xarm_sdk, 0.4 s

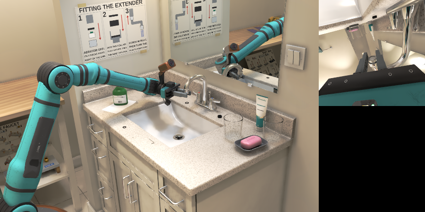R 726 560 103, 90 -43 0, 43 90 1, 23. Base. Camera 927 -970 733, -20 89 -41, 98 19 -6
arm.set_servo_cartesian([726.0, 559.9, 103.4, 96.3, 89.6, 71.0])
arm.set_gripper_position(177)
base.move(0.0, 0.0, 0.0)

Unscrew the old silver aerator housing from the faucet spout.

arm.set_servo_cartesian([725.7, 559.3, 101.9, -41.2, 89.8, -75.9])
arm.set_gripper_position(0)
base.move(-0.2, -0.3, 0.0)
